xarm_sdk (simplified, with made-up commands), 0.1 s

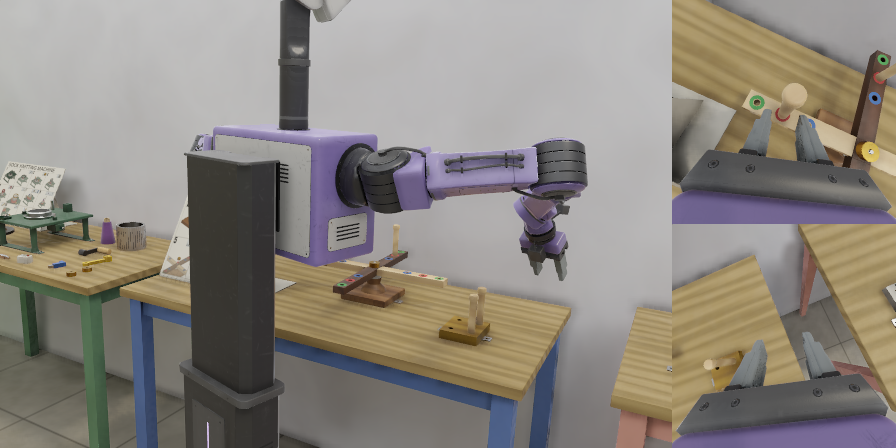R 593 -328 211, 57 3 -82, 4 -100 0, 51. L 520 369 149, 54 31 -78, 51 -86 0, 36. Base. Camera -805 -974 636, 69 69 -22, 71 -71 3
right.set_servo_cartesian([592.6, -327.9, 211.3, -179.9, -35.0, 2.4])
right.set_gripper_position(461)
left.set_servo_cartesian([519.9, 368.5, 149.3, 179.9, -38.5, 30.5])
left.set_gripper_position(321)
base.move(0.0, 0.0, 0.0)

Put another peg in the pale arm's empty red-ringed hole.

right.set_servo_cartesian([551.1, -281.6, 182.1, -179.7, -35.7, 6.2])
right.set_gripper_position(416)
left.set_servo_cartesian([507.2, 362.6, 205.2, 180.0, -37.8, 26.4])
base.move(0.1, 0.0, 0.0)
